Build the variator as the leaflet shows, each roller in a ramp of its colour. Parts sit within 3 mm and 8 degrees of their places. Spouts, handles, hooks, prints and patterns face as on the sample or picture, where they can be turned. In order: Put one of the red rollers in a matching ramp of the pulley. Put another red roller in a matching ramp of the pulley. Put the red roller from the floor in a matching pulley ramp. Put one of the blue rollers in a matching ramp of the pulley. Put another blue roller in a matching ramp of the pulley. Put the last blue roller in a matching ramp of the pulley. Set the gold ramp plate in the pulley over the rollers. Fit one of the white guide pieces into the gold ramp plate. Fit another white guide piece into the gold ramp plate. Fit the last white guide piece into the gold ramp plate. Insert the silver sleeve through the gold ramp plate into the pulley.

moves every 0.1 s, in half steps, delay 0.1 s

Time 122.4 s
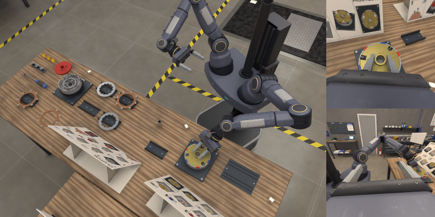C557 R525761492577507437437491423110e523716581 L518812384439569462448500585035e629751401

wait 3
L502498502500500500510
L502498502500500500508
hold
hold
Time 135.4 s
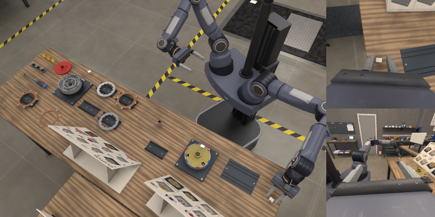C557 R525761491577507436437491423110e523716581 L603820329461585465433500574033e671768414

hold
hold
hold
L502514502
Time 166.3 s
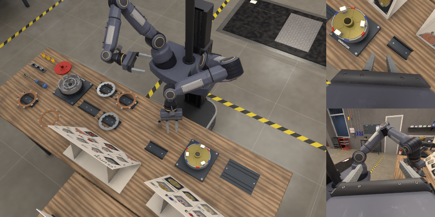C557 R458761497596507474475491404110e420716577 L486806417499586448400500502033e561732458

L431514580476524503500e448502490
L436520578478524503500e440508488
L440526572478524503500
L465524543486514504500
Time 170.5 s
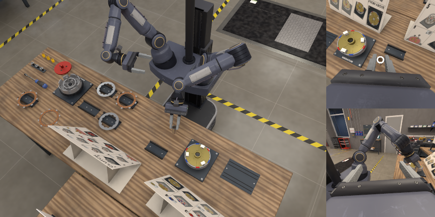C557 R458761497596507474475491404110e419716577 L492794412484573433403500523023e571723471

L574490424
L574496422500498500500
L574502422
L576510422500498500500
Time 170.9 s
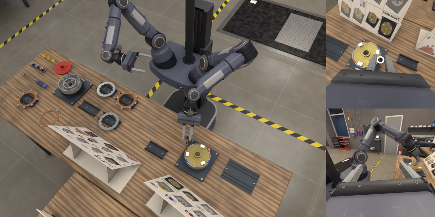C557 R458761497596507474475491404110e419716577 L507792395485573433402500522023e578723474

L558514442
L531516471
L504510496
L498506504
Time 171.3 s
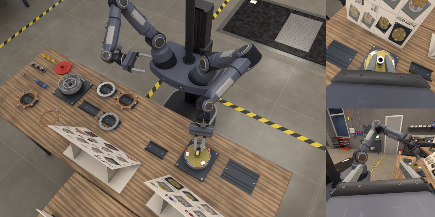C557 R458761497596507474475491404110e419716577 L519796382486573433402500521023e582727472

L498504504
hold
hold
hold
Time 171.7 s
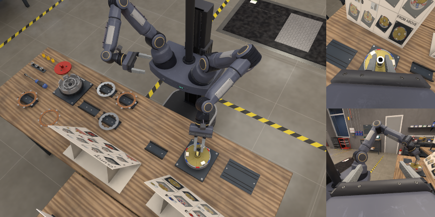C557 R458761497596507474475491404110e419716577 L519797383486573433402500521023e582728472

hold
hold
L500496504
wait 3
L500498502
L498502502e504508494
hold
L500504502
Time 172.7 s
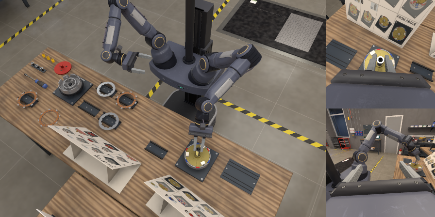C557 R458761497596507474475491404110e419716577 L519797383486573433402500521023e582728471

L502502502
L502502502
L500502502
L500502502
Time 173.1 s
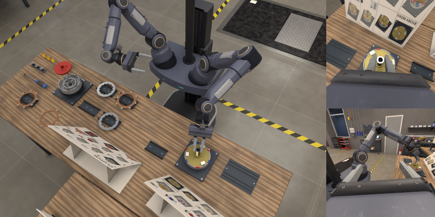C557 R458761497596507474475491404110e419716577 L519798383486573433402500521023e583729471

L500504502
L500506504
L500508504
L500508502
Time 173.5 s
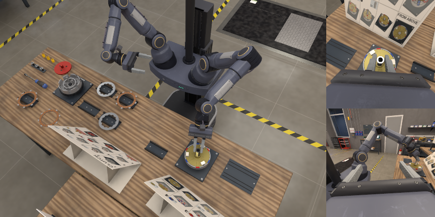C557 R458761497596507474475491404110e419716577 L519799383486573433402500521023e583729470

L500508502
L500506502
L500504502
L502504502
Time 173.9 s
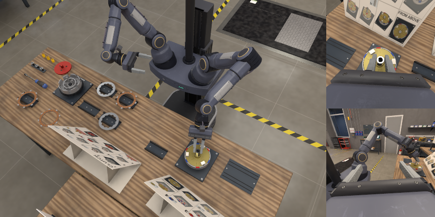C557 R458761497596507474475491404110e419716577 L519802383486573433402500521023e583730469

L502506502
L502506502
L500508504
L500508504
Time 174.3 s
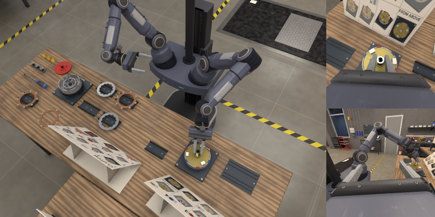C557 R458761497596507474475491404110e419716577 L519803383486573433402500521023e583730469

L500508502
L500508502
L500508502
L500508502
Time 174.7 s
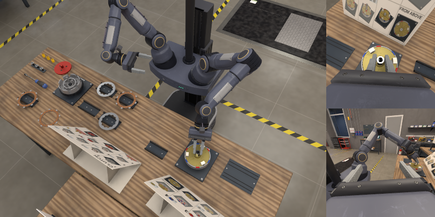C557 R458761497596507474475491404110e419716577 L519806383486573433402500521023e582731468

L500508502
L500508502
L500510502
L500510504
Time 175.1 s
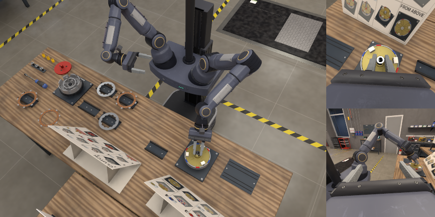C557 R458761497596507474475491404110e419716577 L519807383486573433402500521023e582732467

L500506504
L500502502
hold
hold
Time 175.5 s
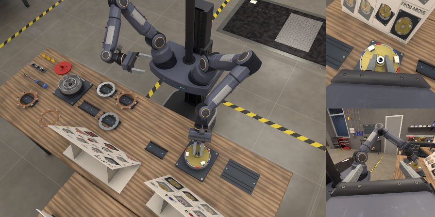C557 R458761497596507474475491404110e419716577 L519809383486573433402500521023e582733466

L500498502500500502513
hold
hold
hold
hold
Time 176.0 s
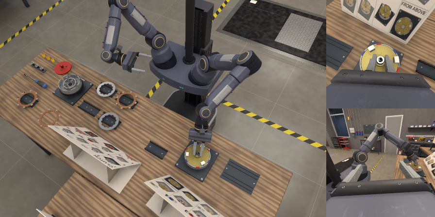C557 R458761497596507474475491404110e419716577 L519809383485573433402500521023e582733466

L502498502
L502494502
L502476502
L502456506
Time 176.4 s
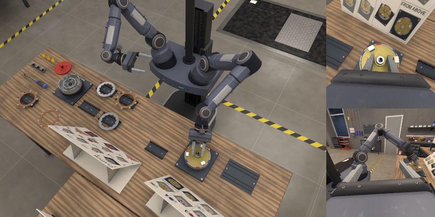C557 R458761497596507474475491404110e419716577 L519809383485573433402500521036e583732466

L503434518
L507422532e504460552
L510418552e502450570
L516424565e495442586
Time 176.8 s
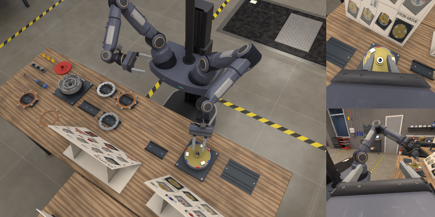C557 R458761497596507474475491404110e419716577 L519795387485573433402499521036e583723478

L516438569e485442592
L512458560
L507478536
L504492514
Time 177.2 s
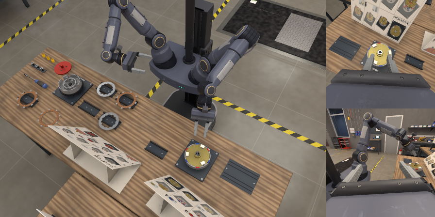C557 R458761497596507474475491404110e419716577 L522784399485573433402500521036e580714493

hold
hold
hold
hold
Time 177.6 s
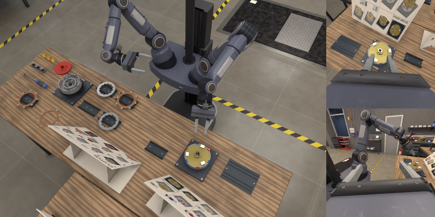C557 R458761497596507474475491404110e419716577 L522783400485573433402500521036e579713495

hold
hold
hold
hold
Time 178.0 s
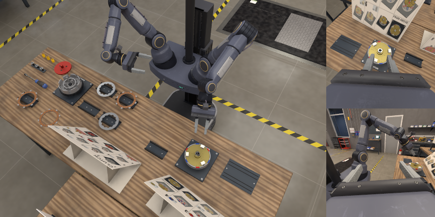C557 R458761497596507474475491404110e419716577 L522783400485573433402500521036e579713495

hold
hold
hold
hold
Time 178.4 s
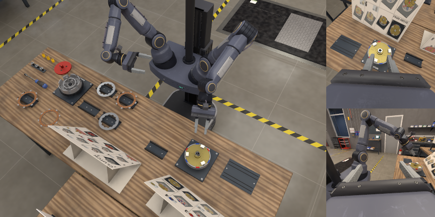C557 R458761497596507474475491404110e419716577 L522783400485573433402500521036e579713495

done
